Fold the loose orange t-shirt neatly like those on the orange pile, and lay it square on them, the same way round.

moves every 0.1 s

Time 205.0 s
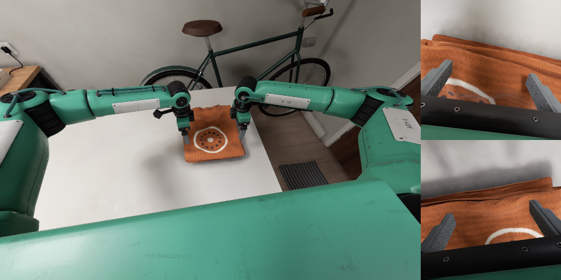C556 R537643363500600500515500401110e622578326 L480643356500600500485500599110e396571315 E491556

R500481499 L498481499
R500484499 L497483499
R500486499 L497486498
R499488499 L497489498e500492501
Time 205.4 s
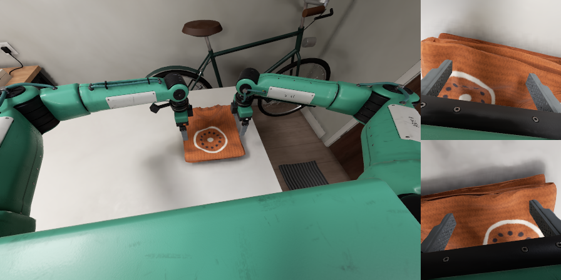C556 R537636363500600500515500401110e623575327 L479636355500600500485500599110e394567315 E491556

R499493499 L498493499
hold
hold
R504495495 L505501497500500500487
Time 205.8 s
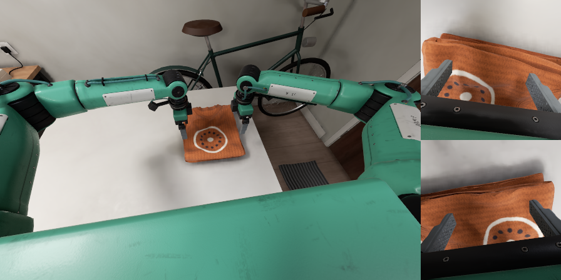C556 R537634363500600500515500401110e623574327 L478634355500600500485500599110e394565315 E491556

R509491490 L511503495500500500468
R514488487 L515505494
R515486486e516490490 L516507494500500501477
R517484485 L515509495
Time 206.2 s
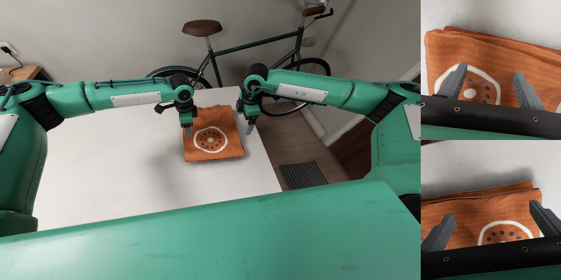C556 R543630359500600500515500401110e628572323 L484637353500600500485500599058e399567317 E491556

R518483484500500500500 L513511495501500500487
R519483482 L510513496
R520481481 L505514497
R520481481 L503516498
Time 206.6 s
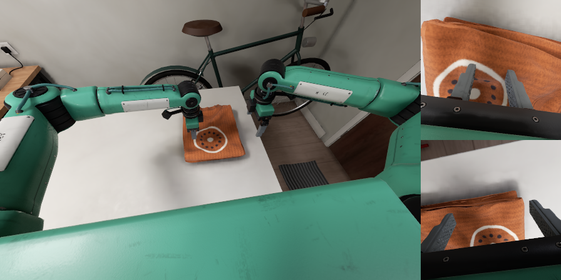C556 R551623351500600500514500401110e637568316 L489643352500600500485500599045e402571318 E491556

R520481481 L502517498
R519482482 L500518498
R519482483 L500518498
R517484484 L500515499
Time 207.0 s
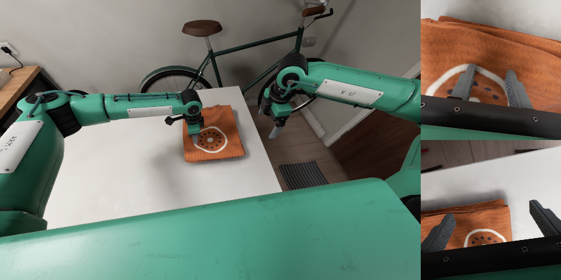C556 R560615344500600500515500401110e645564307 L489651352500600500485500599045e404575318 E491556

R515486485 L499512499
R512488487 L499507499
R510490490 L499503499
R505494494
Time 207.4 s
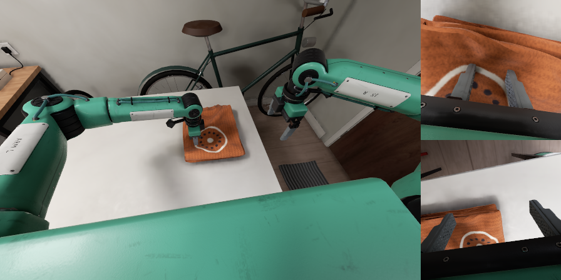C556 R566610339500600500515500401110e650562300 L489654352500600500485500599045e404577318 E491556

hold
hold
hold
hold
R500499499
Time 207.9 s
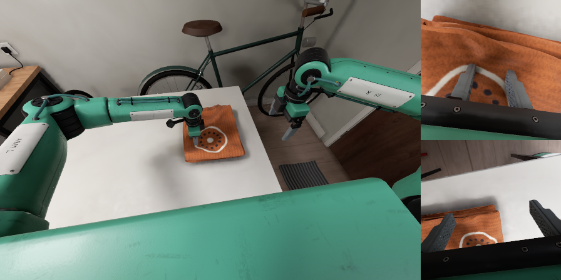C556 R566610339500600500515500401110e650562300 L489654352500600500485499599045e404577318 E491556

hold
L499496499e502495502
L499490499
L500485499
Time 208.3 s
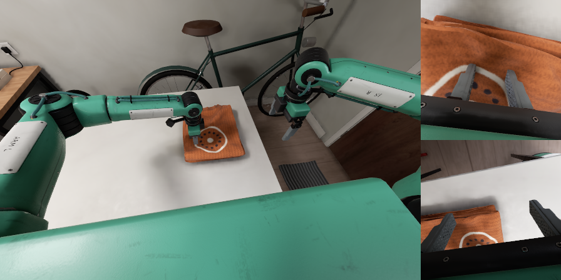C556 R567610339500600500515500401110e650562300 L489652352500600500485500599045e404575318 E491556

L499481498500500500515
L498479499
L497479500500500500533
L493480501
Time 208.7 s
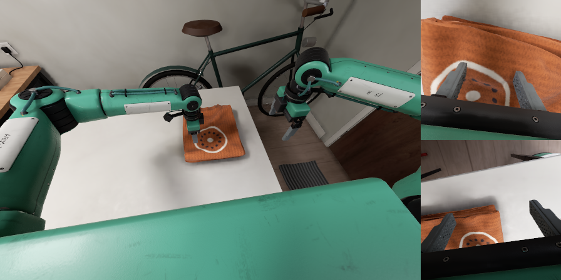C556 R567609339500600500515500401110e650562300 L489644352500600500485500599080e403571318 E491556

L489481502500500500519
L486482503
L483484503500500499512
L484487502
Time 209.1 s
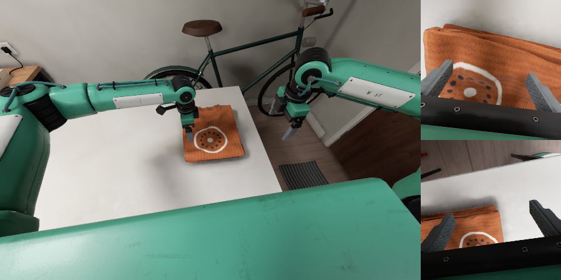C556 R567609339500600500515500401110e650562300 L483637354500600500485500599110e398568317 E491556

L485490502
L491494501
L496497500
hold
